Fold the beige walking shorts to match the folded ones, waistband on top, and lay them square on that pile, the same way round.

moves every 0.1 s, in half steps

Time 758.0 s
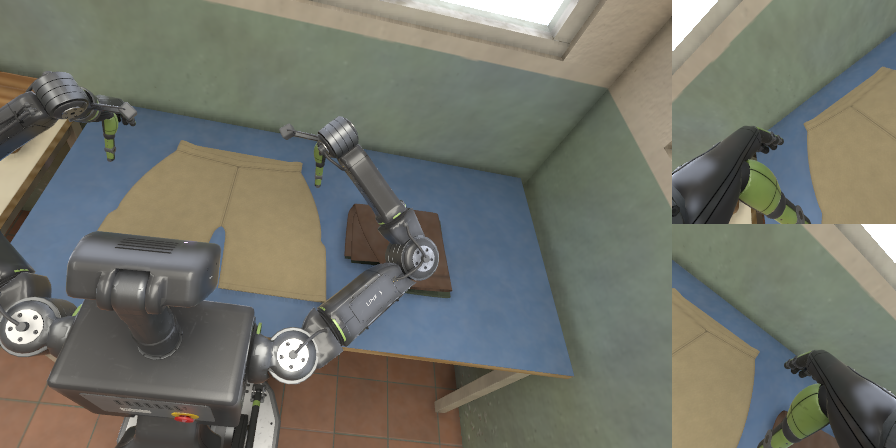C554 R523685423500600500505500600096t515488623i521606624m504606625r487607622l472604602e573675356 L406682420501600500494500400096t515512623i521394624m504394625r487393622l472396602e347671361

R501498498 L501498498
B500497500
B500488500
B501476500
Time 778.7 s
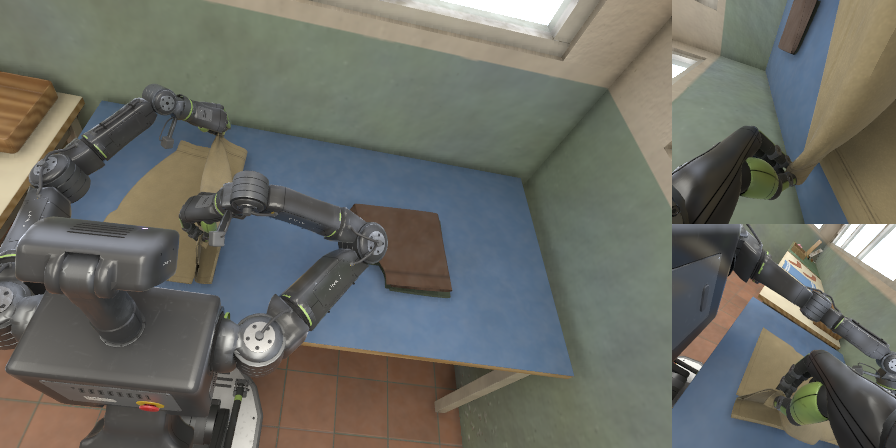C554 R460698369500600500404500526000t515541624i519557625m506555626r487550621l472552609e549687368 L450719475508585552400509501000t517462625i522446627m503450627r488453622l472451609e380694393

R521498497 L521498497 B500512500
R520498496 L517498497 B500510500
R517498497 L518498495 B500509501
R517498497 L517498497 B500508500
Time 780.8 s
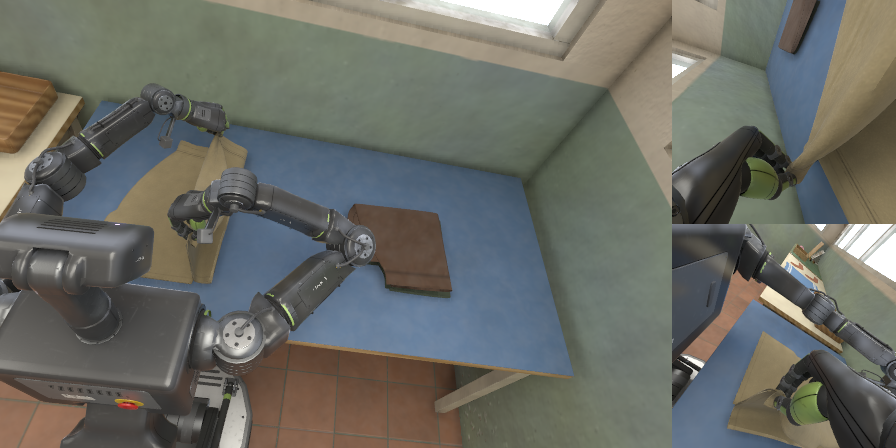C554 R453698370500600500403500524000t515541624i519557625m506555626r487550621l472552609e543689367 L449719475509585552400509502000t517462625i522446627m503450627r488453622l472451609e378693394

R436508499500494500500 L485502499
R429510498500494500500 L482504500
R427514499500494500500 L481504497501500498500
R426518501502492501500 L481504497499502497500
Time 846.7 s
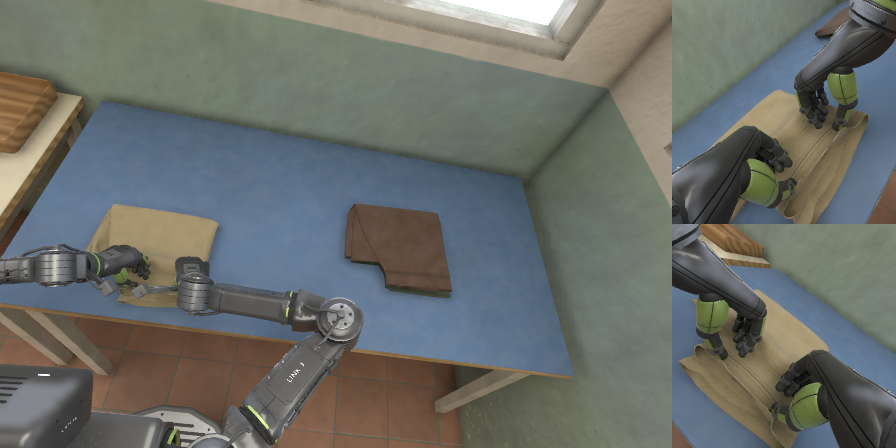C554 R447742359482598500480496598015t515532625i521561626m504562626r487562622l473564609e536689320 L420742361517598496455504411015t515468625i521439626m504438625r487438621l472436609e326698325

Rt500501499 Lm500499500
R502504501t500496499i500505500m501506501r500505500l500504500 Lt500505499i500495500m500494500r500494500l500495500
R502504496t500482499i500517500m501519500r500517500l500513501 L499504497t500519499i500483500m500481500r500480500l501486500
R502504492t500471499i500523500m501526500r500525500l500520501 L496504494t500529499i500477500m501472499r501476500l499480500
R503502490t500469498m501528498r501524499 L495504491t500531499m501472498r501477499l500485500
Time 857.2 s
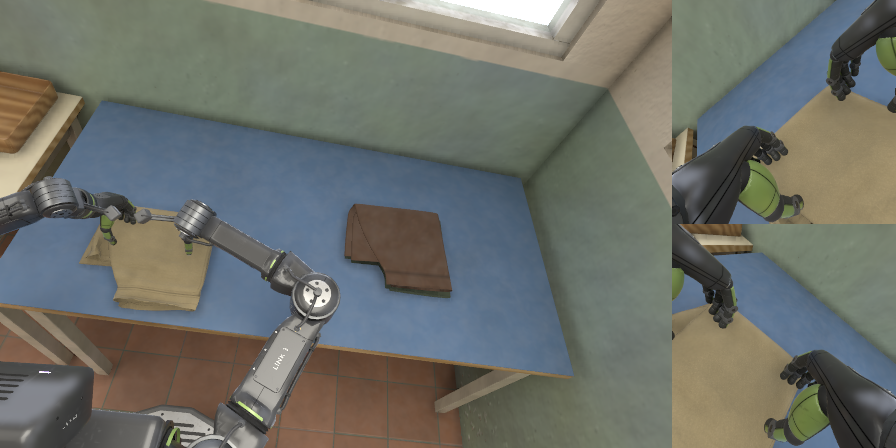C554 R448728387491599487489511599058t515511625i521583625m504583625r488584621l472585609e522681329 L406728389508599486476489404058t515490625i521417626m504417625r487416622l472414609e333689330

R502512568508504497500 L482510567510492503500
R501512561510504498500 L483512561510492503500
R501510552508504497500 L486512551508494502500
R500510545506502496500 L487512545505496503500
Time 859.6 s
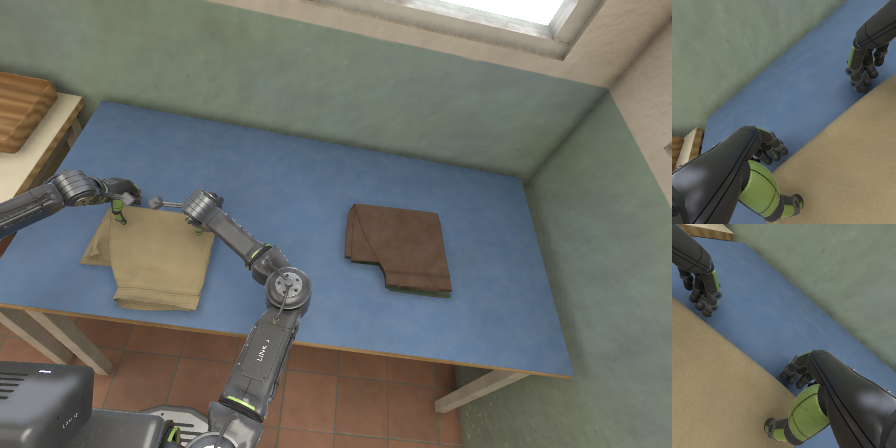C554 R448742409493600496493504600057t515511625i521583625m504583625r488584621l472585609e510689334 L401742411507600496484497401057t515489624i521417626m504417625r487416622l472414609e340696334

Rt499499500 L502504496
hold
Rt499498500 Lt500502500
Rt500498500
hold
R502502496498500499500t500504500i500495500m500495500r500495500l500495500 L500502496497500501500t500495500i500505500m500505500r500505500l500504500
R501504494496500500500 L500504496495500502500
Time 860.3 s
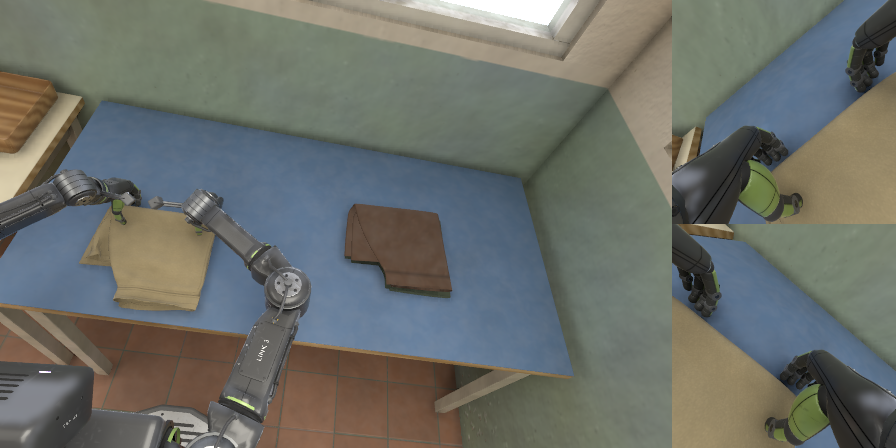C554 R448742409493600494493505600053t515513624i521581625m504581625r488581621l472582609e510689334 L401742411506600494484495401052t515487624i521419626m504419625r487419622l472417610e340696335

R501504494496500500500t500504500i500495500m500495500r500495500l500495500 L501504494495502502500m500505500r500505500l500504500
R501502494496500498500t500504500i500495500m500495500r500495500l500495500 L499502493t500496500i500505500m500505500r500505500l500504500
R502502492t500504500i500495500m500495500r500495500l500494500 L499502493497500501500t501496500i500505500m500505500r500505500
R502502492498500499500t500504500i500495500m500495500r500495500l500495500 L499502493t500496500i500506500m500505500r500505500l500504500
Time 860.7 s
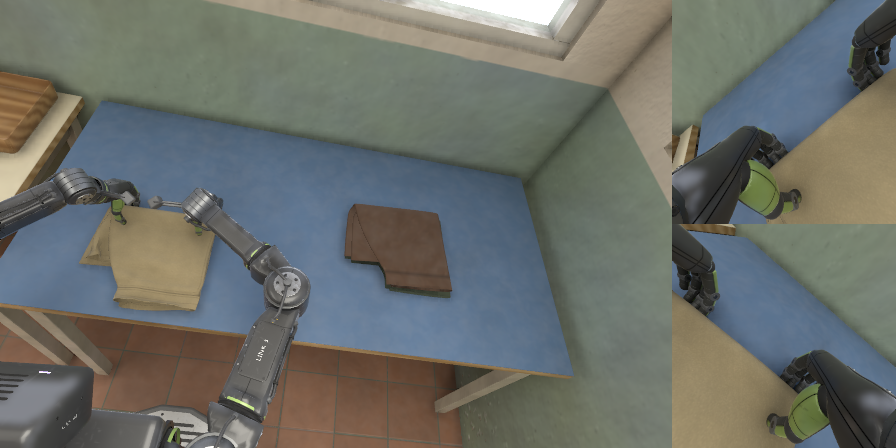C554 R448742408494599492493508599042t515517624i521575625m504575625r488575622l472576609e510689334 L400742410505599491484492402042t515482624i521425626m504426625r488425622l472421610e341695335

R502502492t500504500i500495500m500495500r500495500l500495500 L500502491t500496500i500506500m500505500r500506500l500504500
R502502492497500501500t500504500i500495500m500495500r500495500l500495500 Lt500496500i500506500m500505500r500506500l500504500
R502502492t500504500i500494500m500495500r500495500l500495500 L499502493497500501500t500496500i500506500m500505500r500506500l500504500
R502502492498500499500t500504500i500494500m500495500r500495500l500495500 L500502491t500496500i500506500m500505500r500506500l500504500
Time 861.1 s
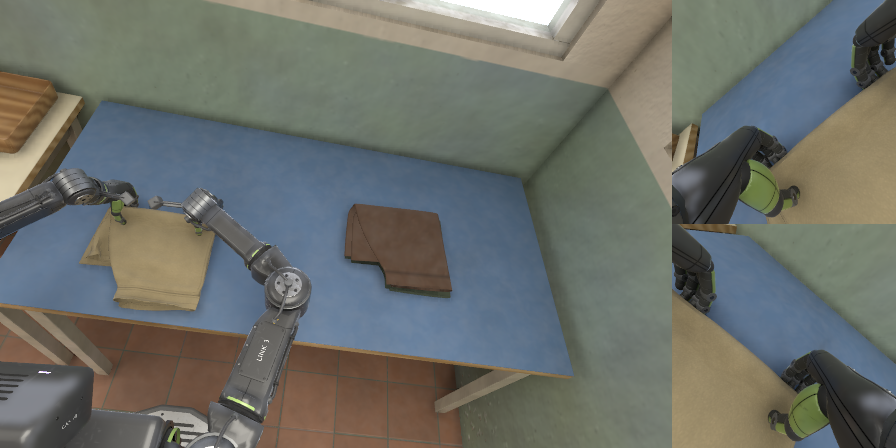C554 R448742406494599490493509599032t515522624i521569626m504569625r488569622l472569609e510689334 L400742409505599490484491402031t515478624i521432626m504432625r488432622l472426610e340695335

R502502492498500499500t500504500i500494500m500495500r500495500l500495500 L500502491497500501500t500496500i500507500m500505500r500506500l500505500
R502502492497500501500t500504500i500494500m500495500r500495500l501495500 L499502493497500501500t500496501i500507500m500505500r500506500l500505500
R502502492496500500500t500504500i500493500m500495500r500495500l501495500 L499502493496500500500t500496500i500507499m500506499r500506500l500505500
R502502492t500504500i500492499m500494500r500495500l500495500 L500504491t500495500i500508499m500506500r500506500l500505500
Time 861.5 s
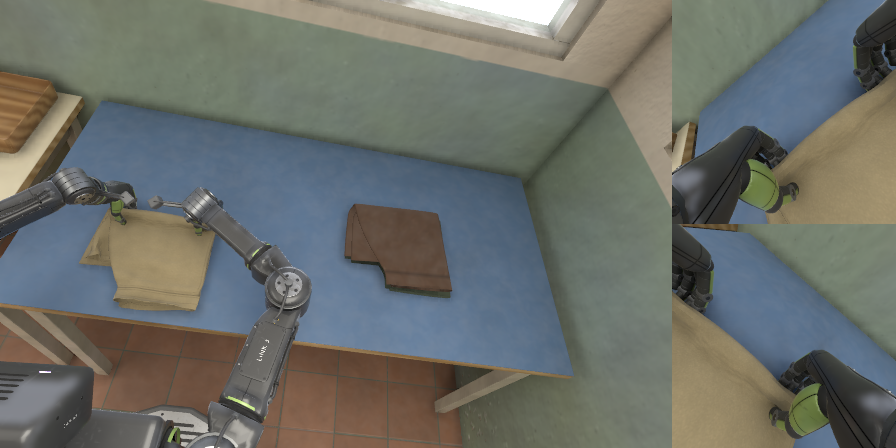C554 R448742405494599488493512599023t515525624i521564626m504564626r488563622l473563609e510689334 L400742407505599487484488402020t515474625i521439626m504438625r487440622l472433610e340695335

R502502492496500498500t500505500i500492499m500494499r500495500l500495500 L500504491495502502500t500494500i500508499m500505500r500506500l500506500
R503502490494500499500t500505500i500491499m500494499r500495500l500495500 L499502493495502502500m500505500r500506499l501506500
R502502492494498499500t500506500m500494499r500495500l500495500 L499504493493500501500t500493499i500508499m500506499r500506499l501506500
R502502492492498498500t500502500i500496499m500494500r500495500l500495500 L497504492493500501500t500497499i499503499m500506499r500506500l500506500
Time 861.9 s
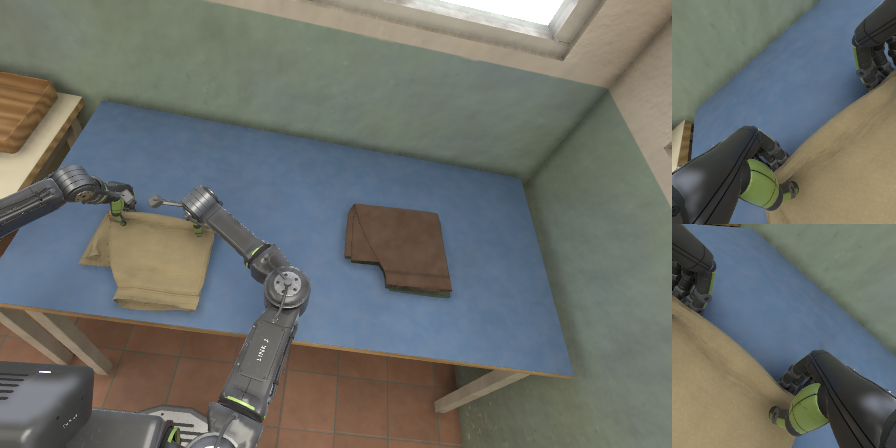C554 R448742404494598484492516598018t515526625i521559627m504559626r488557622l472557609e509688334 L400742406504598483483484403015t515472625i522442627m504443626r487446622l473440610e341695335

R504502493494500499500m500494500r500494500l500495500 L497502492495500502500m500506499r500505500l500506500
Rt500502499m500493499r500494500l500495500 Lm500506500r500506500l500506500
Rm500493499r500494499l500495500 Li500502499m500506499l500506500
Rm500493499r500494499 Lm500507499l500506499
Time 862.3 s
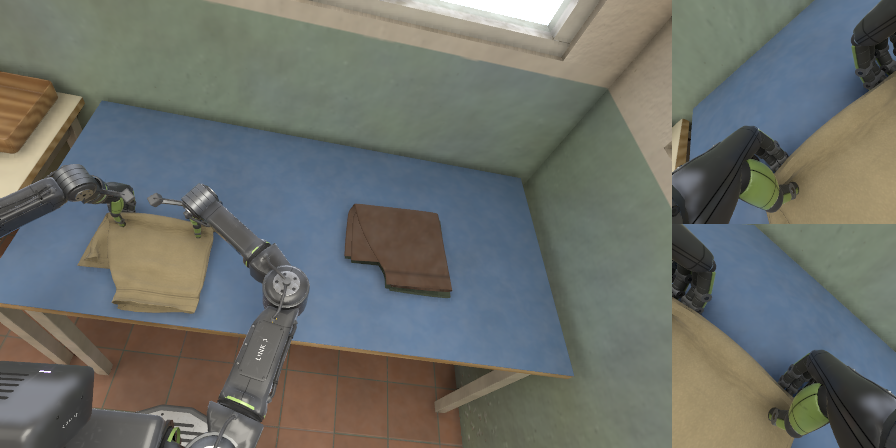C554 R448742404494598482492518598017t516524625i521558626m504554627r487551622l472550609e509688335 L400742406504598481483482403014t515474625i521443626m504447626r487452622l472448610e341694335

Rt500506499i500497499m500497498r500497500l501499500 Lt500488498i500505499m500504498r500501499l500503499
Rt501522495i499490497m500494497 Lt502472491i499513495m501507496
Rt503537487i499482493m501490494 Lt504459482i499521491m501511493l500501500
R504502497t505544479i498477489m501487493 Lt505458479i499523489m501513493r501501500
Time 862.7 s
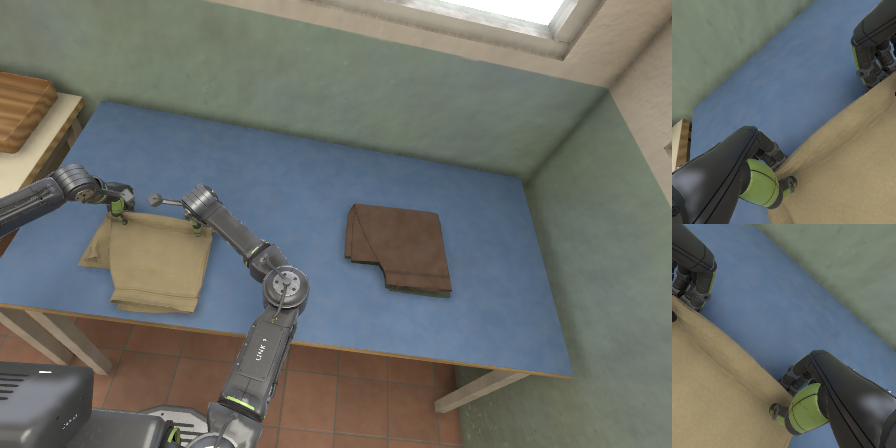C554 R448742403494598482492518598009t517530624i522555625m504553626r487550623l473550609e509688335 L400742406504598481483482403003t516465624i517445625m502449625r487452622l472451609e341694335

Rt504542479m501486493r500497499l500499500 Lt504462480
Rt504541479i497478489 Lt504462480i502523490m503513494
Rt504541479i497476489m502485493 Lt504462479i501524489m504514493
Rt504542479 Lt504461479i500525489
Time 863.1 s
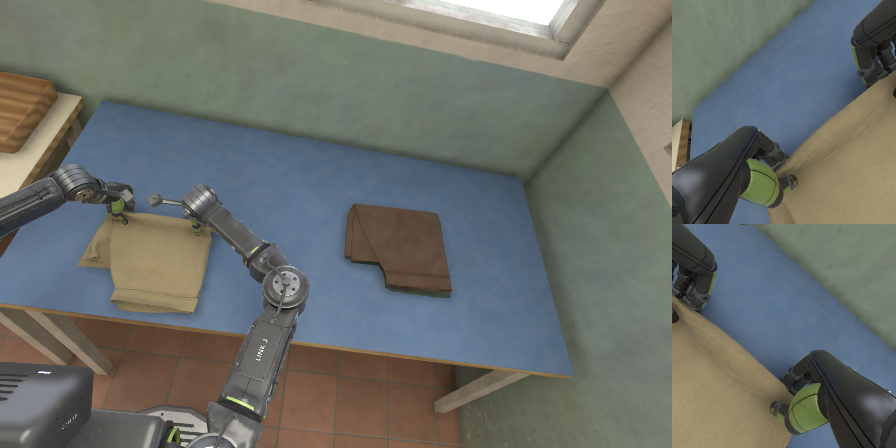C554 R448742403494598482492518598007t517532624i521555626m504552626r487548622l473549609e509688335 L400742406504598481483482403003t518465624i520446626m503449626r488452622l472451609e341694335

Ri498475489m503485493 L499504497m501515492
Ri497475488m501484492 Lt503460479i499525488
Rt503543478i497474488 Li499526488m503515493
Ri497473488m503484492
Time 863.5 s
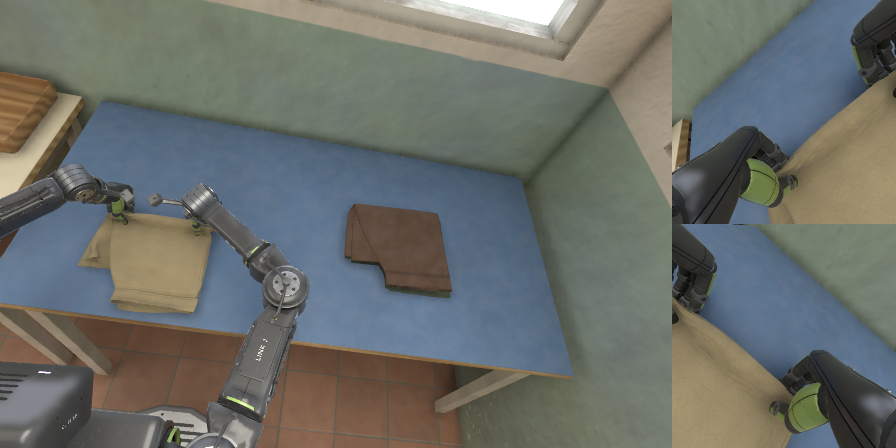C554 R448742403494598482492518598006t518532624i521554626m503551627r487548622l473549609e509688335 L400742406504598482483482403002t518466624i521446626m504450627r488452622l472451609e341695335

R504496497 L497494496t503459478
R504484496t503544477i497473487 L498480495t503458477
R504466493t503545477 L500464491
R502448487i497473487 L499448488
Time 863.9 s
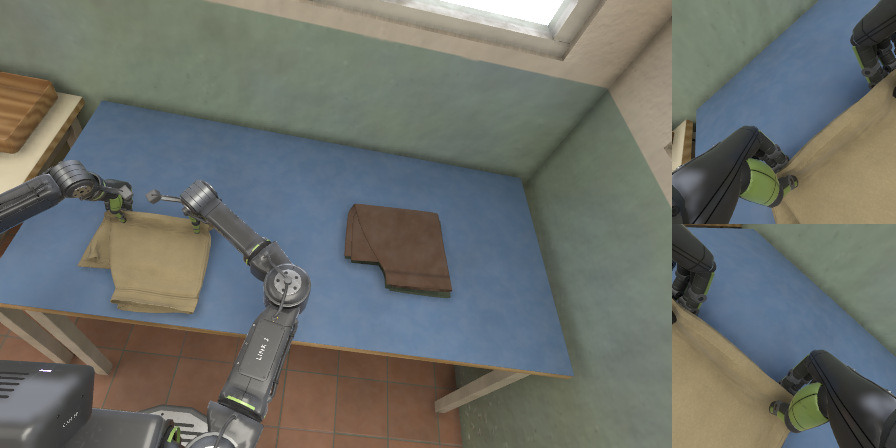C554 R448737403494598482492518598006t518532625i522553627m504551627r487548622l473549609e509686334 L400737405504598481483482403002t518466624i521447626m504451627r488453622l472451609e341693335

R501438485 L500438487
R500436482 L500436482
R501438480 L501438480
R500438478 L502438479
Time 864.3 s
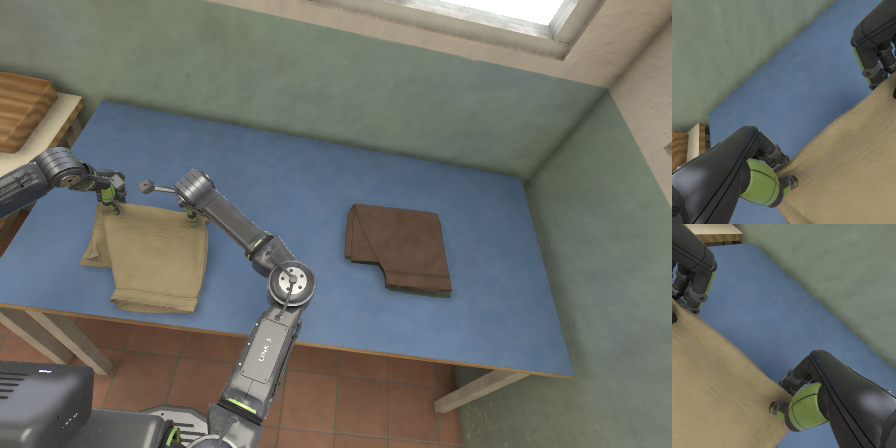C554 R448724399494598482492518598006t518532625i521553626m504551627r487548622l473549609e511680333 L400724401504598482483482403002t518466624i521447626m504451627r488453622l472451609e340687334

R500438473502500501500 L499440475502500501500
R500440469503500499500 L499440470
R501444467503500499500 L499442466503500499500
R499448466 L499446466
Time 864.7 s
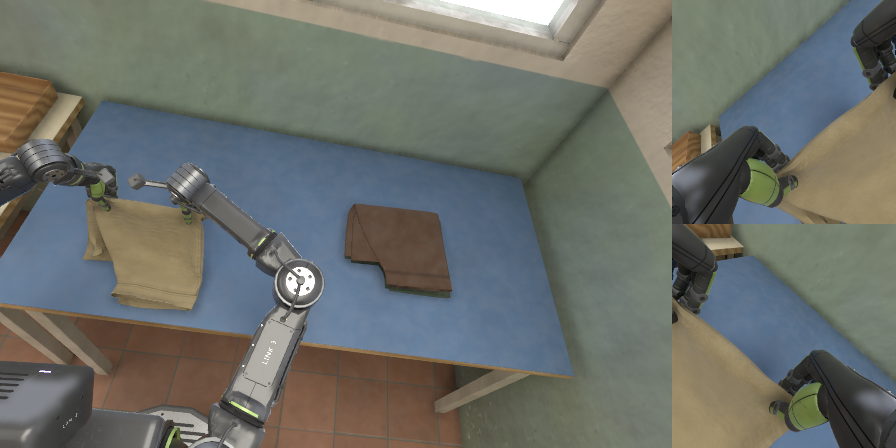C554 R447711392495599484492516598005t518532625i521553626m504551627r487548622l473549609e514673331 L400711395504599484483485403002t518466624i521447626m504451627r488453622l472451609e337683333

R499456470502500501500 L499456470502500501500
R500466478 L501468476
R501480485 L503480486500500500500
L501492494
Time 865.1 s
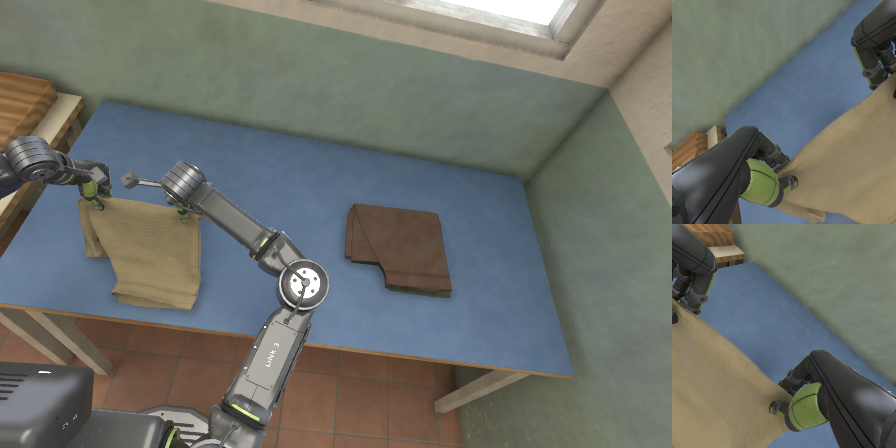C554 R447706388494599485492515599005t518532625i521553626m504551627r487548622l473549609e515669330 L399706391504599485483485402002t518466624i521447626m504451627r488453622l472451609e335680331

hold
L501498498
hold
hold
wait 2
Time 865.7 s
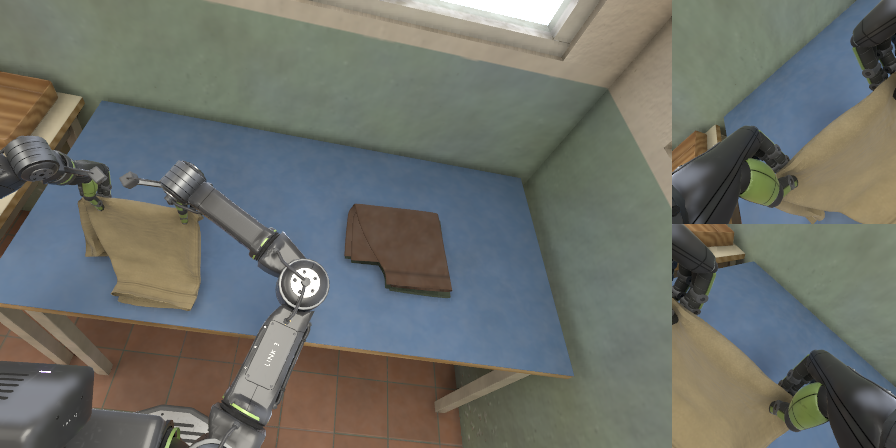C554 R447706388494599484492515599005t518532625i521553626m504551627r487548622l473549609e515669330 L399706391504599484483485403002t518466624i521447626m504451627r488453622l472451609e335680331

hold
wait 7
R503486490e499504497 L500488491
R502476483503500499500e501496494 L500478482
R503468477 L501468476502500501500
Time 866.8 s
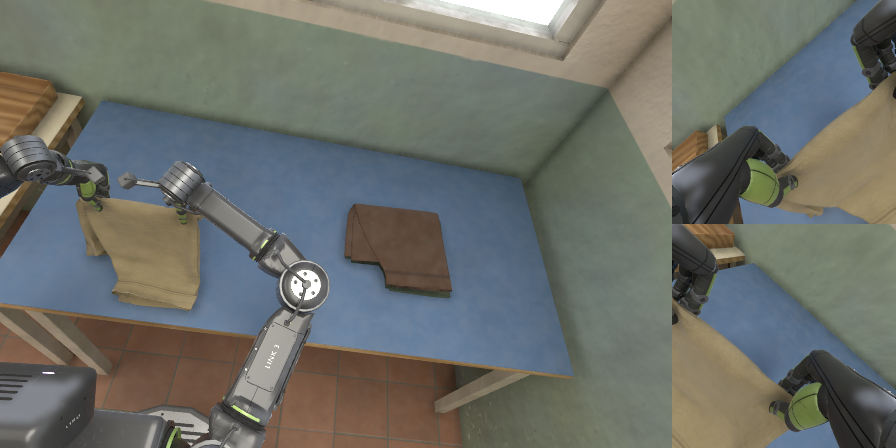C554 R447703386495599486492514599005t518532625i521553626m504551627r487548622l473549609e515669329 L399703389504599485483485403002t518466624i521447626m504450627r488453622l472451609e335680331

R502462474 L500458473
R502458470502500501500 L500458469503498499500
R503456466 L502454465503498499500
R503450462503500499500 L504450460
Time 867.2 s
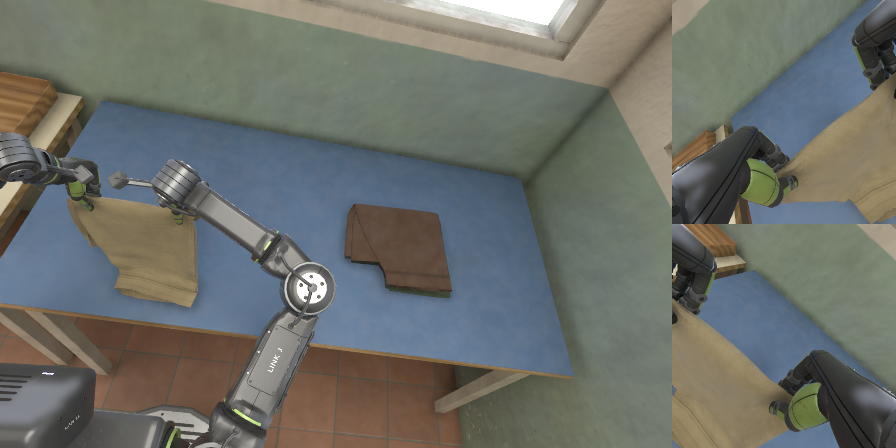C554 R447694380495599487492513599005t518532625i521553626m504551627r487548622l473549609e517665326 L399694382504599487484488402002t518466624i521447626m504450627r488453622l472451609e334676329

R503446457503498499500 L504446455502500501500m501515491
R504444455503498499500 L505446453504498500500
R507444454502498501500 L506446452504498500500
R512446453502500501500t503545476 L511444450i498525487
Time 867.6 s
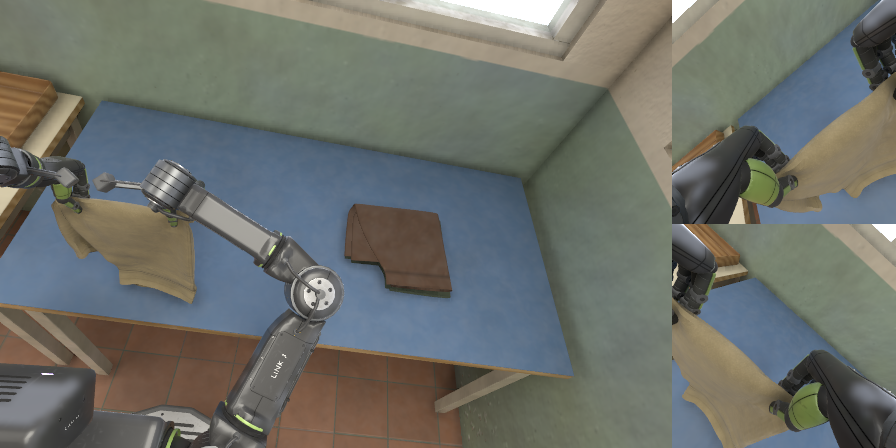C554 R448682370495599489490510599005t518532625i521553626m504551627r487548622l473549609e519659323 L400682372505599490485491402002t518466624i521447626m504451627r488453622l472451609e333671327

R518444451504500500500 L516444450502498501500e507460490
R527444451 L528444449e510446485
R536446449502498501500 L537446447503498499500e516442486
R546454452502498501500 L545454449504498500500e521442484
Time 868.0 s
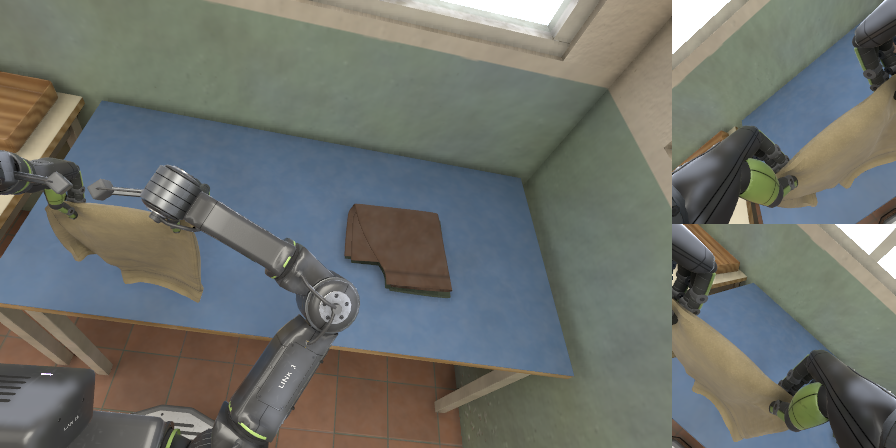C554 R454671360495600492490507599005t518532625i521553626m504551627r487548622l473549609e525654317 L407671361505600492486493401002t518466624i521447626m504451627r488453622l472451609e335660324

R551464456503498499500 L550464453e529446487
R554476464 L553476461
R553484470500498500500 L554484469500498500500e537464498
R557490475 L556490472e539458493
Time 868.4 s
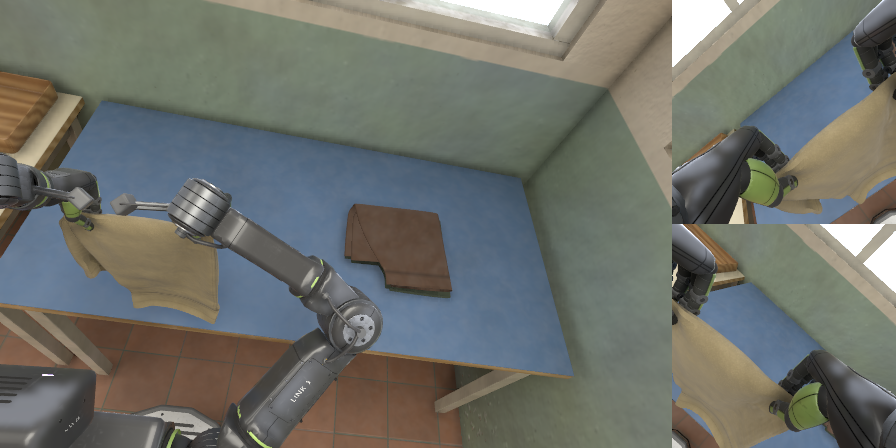C554 R466667352495600494488506599005t518532625i521553626m504551627r487548622l473549609e534654310 L418667353504600493487494401002t518466624i521447626m504451627r488453622l472451609e343650323

R560492474 L558492473e542464496
R558492477498498499500 L559494476
R555494483 L556494481500498500500
R548496488 L549496486
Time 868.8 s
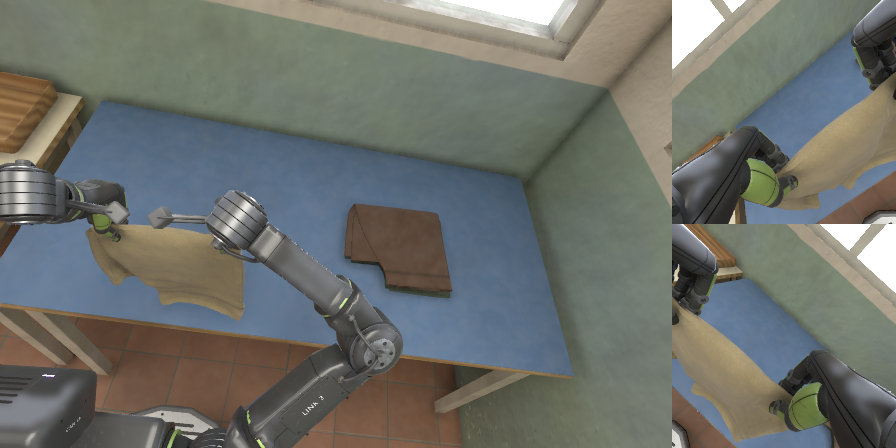C554 R479666348495600493487506599005t518532625i521553626m504551627r487548622l473549609e543658303 L431666348504600493488493401002t518466624i521447626m504451627r488453622l472451609e353643323

R543496490 L541498489
R535496493 L533496492
R526496493 L526496493
R513496495 L513498495
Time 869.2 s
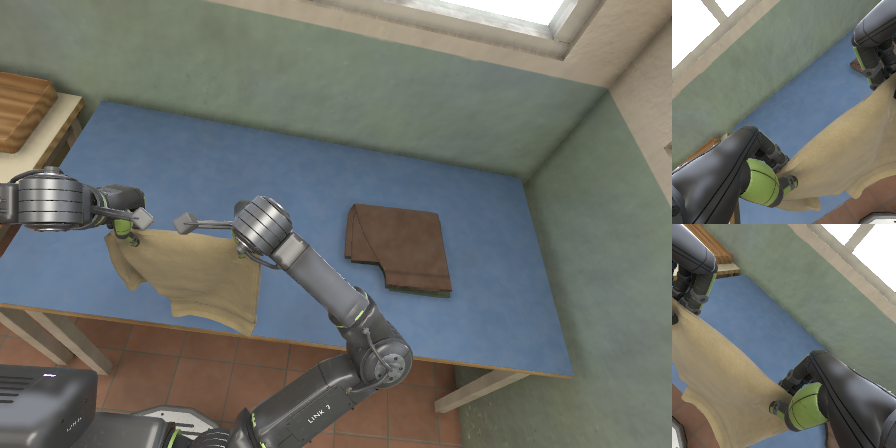C554 R487666347495600493487506599005t518532625i521553626m504551627r487548622l473549609e547661299 L439666347504600493488493401002t518466624i521447626m504451627r488453622l472451609e361641324

L502498496
R496498498
hold
hold
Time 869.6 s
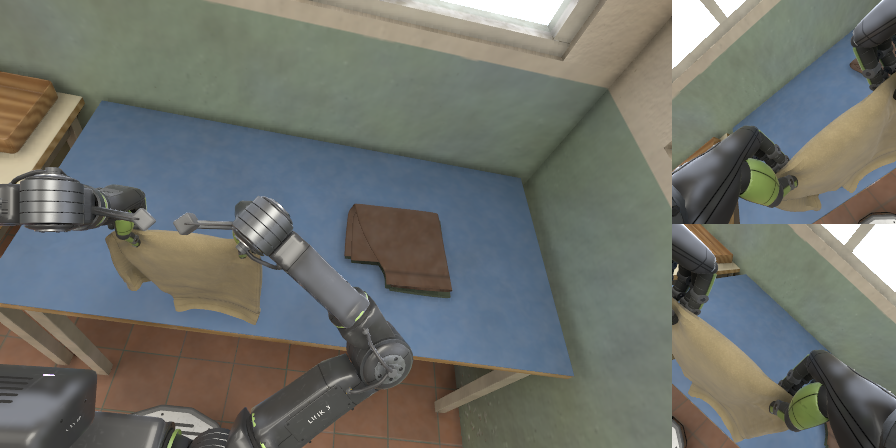C554 R486666347495600493487507599005t518532625i521553626m504551627r487548622l473549609e547661299 L439666347504600493488493401002t518466624i521447626m504451627r488453622l472451609e361641324

hold
hold
L495498497
hold
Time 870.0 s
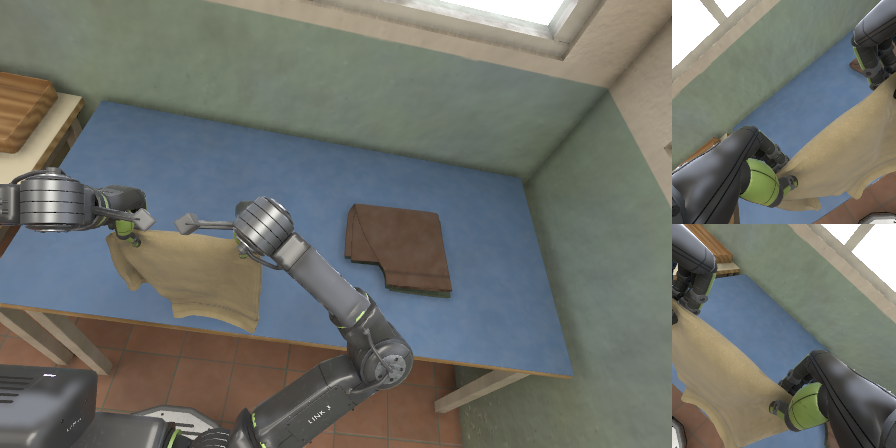C554 R487666347495600493487507599005t518532625i521553626m504551627r487548622l473549609e548661299 L439666347504600493488493401002t518466624i521447626m504451627r488453622l472451609e361641324

hold
hold
hold
hold
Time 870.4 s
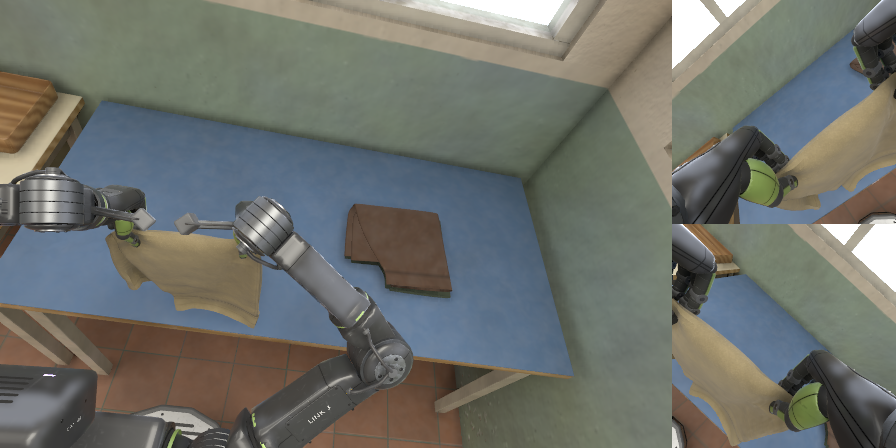C554 R487666347495600493487507599005t518532625i521553626m504551627r487548622l473549609e547661299 L439666347504600493488493401002t518466624i521447626m504451627r488453622l472451609e361641324

hold
hold
hold
hold
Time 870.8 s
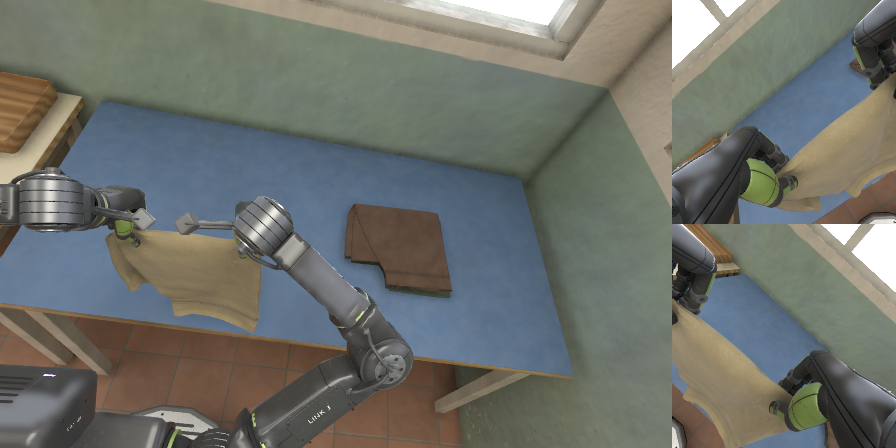C554 R487666347495600493487507599005t518532625i521553626m504551627r487548622l473549609e547661299 L439666347504600493488493401002t518466624i521447626m504451627r488453622l472451609e361641324

hold
hold
hold
hold
